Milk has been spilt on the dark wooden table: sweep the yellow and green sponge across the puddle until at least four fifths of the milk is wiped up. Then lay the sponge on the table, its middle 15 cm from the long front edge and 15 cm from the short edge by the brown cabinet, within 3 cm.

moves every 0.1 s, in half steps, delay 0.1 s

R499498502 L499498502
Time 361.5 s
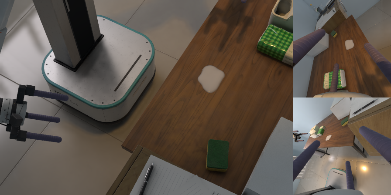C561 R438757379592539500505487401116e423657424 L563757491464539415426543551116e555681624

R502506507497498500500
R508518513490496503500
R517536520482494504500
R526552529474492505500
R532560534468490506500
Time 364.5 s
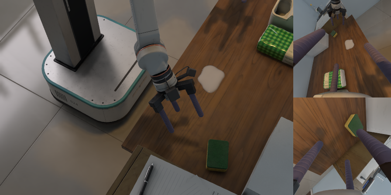C561 R528789391533583454592462498098e479657471 L563757492464539415425542551116e555681624

R548502463486494535500
R546500465488492533500
R544500468488488533500
R544500471490486533500
R542502474496484532497
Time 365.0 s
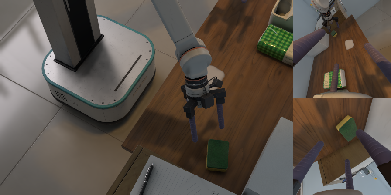C561 R542790382511584447599494510098e481666459 L563757492464539415425542551116e555681624

R537504478500482533500
R530504480504482531500
R526504482507482528500e506560449
R520506487506484522500e506556459
R513504492505488516500
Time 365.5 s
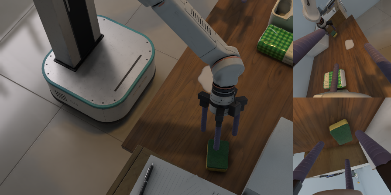C561 R550792377496587450595519526095e482677447 L563757492464539415425542551116e555681624

R505500496503492510500
R501498498
hold
hold
hold
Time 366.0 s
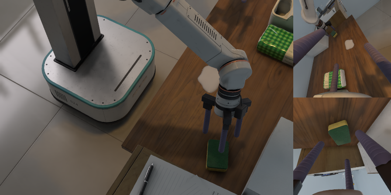C561 R552792376493587451592525531095e482682444 L563757492464539415426542551116e555681625

hold
hold
R494496501
hold
hold
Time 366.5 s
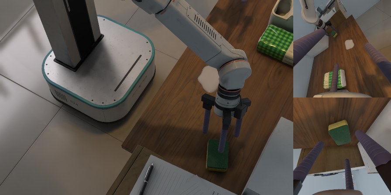C561 R551792376493587451592525531095e482682444 L563757492464539415425542551116e555681625

hold
R496514492
R495532484
R494550475
R493558470501498498500
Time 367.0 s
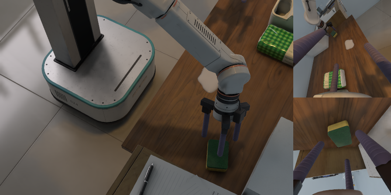C561 R551799372492587452592525530095e483687442 L563757492464539415425542551116e555681625

R493552472
R496536479
R497516490
R497502498
hold
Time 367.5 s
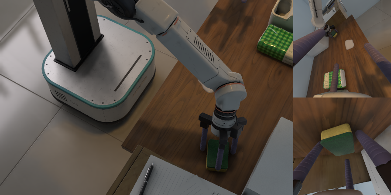C561 R550808368493587452592524531095e484695439 L563757492464539415425542551116e555681625

R496498502500500500460
R497500500500500500460
R497500500500500500460
R497500500500500500467
R499498502
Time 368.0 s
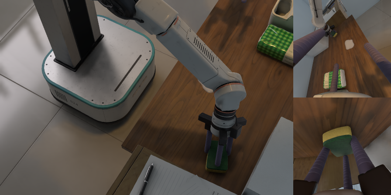C561 R550808368493587452592524531056e484695439 L563757492464539415425542551116e555681625

hold
hold
R497498500500500500494
hold
R497498500500500500490
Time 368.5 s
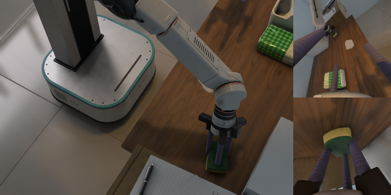C561 R550808368493587452592524531050e484695439 L563757492464539415425542551116e555681625

R497498500500500500490
R497498500500500500507
hold
hold
hold
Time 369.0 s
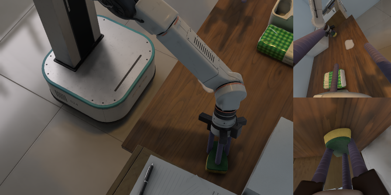C561 R550808368493587452592525531051e484695439 L563757492464539415425542551116e555681625

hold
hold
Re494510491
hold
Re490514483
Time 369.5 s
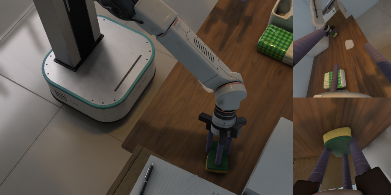C561 R550808368493587452592525531051e484695438 L563757492464539415426542551116e555681625

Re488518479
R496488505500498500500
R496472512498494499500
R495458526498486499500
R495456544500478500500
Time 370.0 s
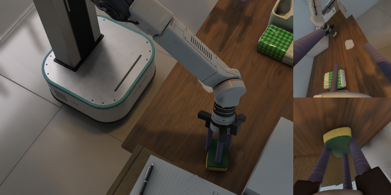C561 R550803371496587451590524536053e480689437 L563757491464539415426542551116e555681625

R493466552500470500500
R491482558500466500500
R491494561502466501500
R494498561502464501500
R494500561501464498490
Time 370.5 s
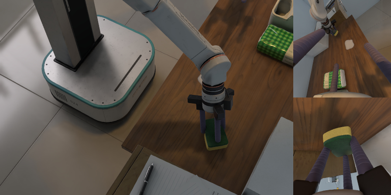C561 R548798387511587452574525563056e475673442 L563757492464539415426542551116e555681624

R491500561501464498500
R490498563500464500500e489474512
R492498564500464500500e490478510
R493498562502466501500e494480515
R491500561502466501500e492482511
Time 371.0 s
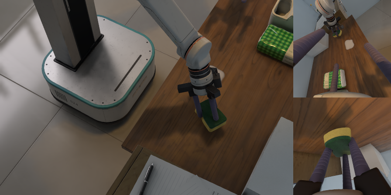C561 R547798404527587459548525584048e473664448 L563757492464539415426542551116e555681624

R494500545500474500500e491490498
R496500519e494500491
R498500503501498498500e499506492
Re500506493
hold
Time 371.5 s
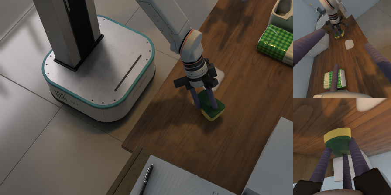C561 R546799410532587463538524589048e471662449 L563757492464539415425542551116e555681624

hold
R496500509500496500500
R496502519500490500500
R493506532500482500500
R492512541500478500500
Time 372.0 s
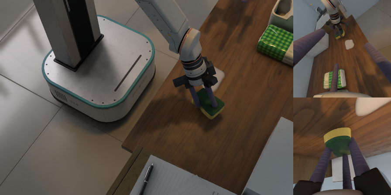C561 R546799414534587465530525592048e471661450 L563757492464539415425542551116e555681624

R489526547500476500500
R491540546500478500500
R494538535501484498500
R495528524501490498500
R496514512
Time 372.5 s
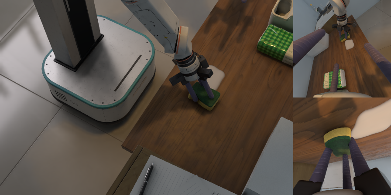C561 R544808424540587471515525596048e469666441 L563757492464539415425542551116e555681624

hold
hold
hold
R506500515
R519500532
